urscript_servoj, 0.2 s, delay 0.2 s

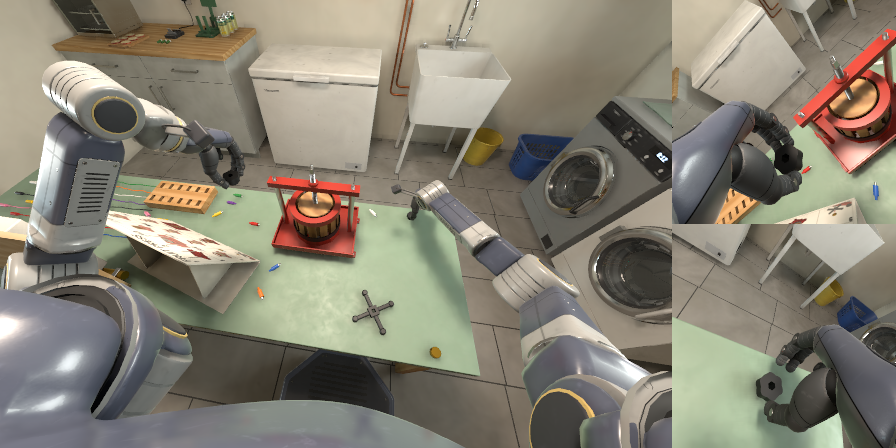R joints 22 57 -75 46 28 -49 50, 685 -198 804, 0 0 -100, 98 -22 0, 44, tips 15 17 124, 24 76 125, 6 76 125, -10 40 66, -22 39 60. L joints 69 71 -49 114 71 -100 19, 440 299 1130, -1 0 -100, -99 17 1, 28, tips 15 -24 124, 23 -67 125, 6 -67 125, -10 -43 56, -22 -42 51. Torso joints 618. Base. Camera 106 12 1470, 58 9 -81, 15 -99 0
servoj([0.3817, 0.9934, -1.3150, 0.7958, 0.4891, -0.8476, 0.8671]) # right
rq_move(139) # right
set_thumb([0.015, 0.017, 0.124]) # right
set_index([0.024, 0.076, 0.125]) # right
set_middle([0.006, 0.076, 0.125]) # right
set_ring([-0.010, 0.040, 0.066]) # right
set_little([-0.022, 0.039, 0.060]) # right
servoj([1.2000, 1.2421, -0.8594, 1.9830, 1.2305, -1.7421, 0.3319]) # left
rq_move(181) # left
set_thumb([0.015, -0.024, 0.124]) # left
set_index([0.023, -0.067, 0.125]) # left
set_middle([0.006, -0.067, 0.125]) # left
set_ring([-0.010, -0.043, 0.056]) # left
set_little([-0.022, -0.042, 0.051]) # left
set_torso([0.618])
set_base([0.000, 0.000, 0.0000])

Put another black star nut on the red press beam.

servoj([0.3394, 0.9770, -1.3006, 0.7045, 0.5010, -0.7867, 0.8488]) # right
rq_move(144) # right
set_thumb([0.015, 0.020, 0.124]) # right
set_index([0.024, 0.074, 0.125]) # right
set_middle([0.006, 0.074, 0.125]) # right
set_ring([-0.010, 0.040, 0.065]) # right
set_little([-0.021, 0.039, 0.060]) # right
servoj([1.1974, 1.2413, -0.8626, 1.9816, 1.2249, -1.7405, 0.3360]) # left
rq_move(222) # left
set_thumb([0.016, -0.040, 0.120]) # left
set_index([0.022, -0.059, 0.124]) # left
set_middle([0.006, -0.061, 0.123]) # left
set_ring([-0.011, -0.043, 0.056]) # left
set_little([-0.021, -0.042, 0.051]) # left
set_base([0.000, 0.000, 0.0002])
